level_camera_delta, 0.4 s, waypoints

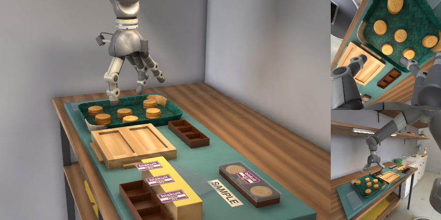R -104 340 1152, 0 100 0, 53 0 85, 93, tips 0 -65 176, 30 125 157, 0 51 178, -30 125 157. Base. Camera 467, 0 33 95, 100 0 0

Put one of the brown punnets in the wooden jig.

R543518481500564500478t500515500i500500500m500491500r500500500
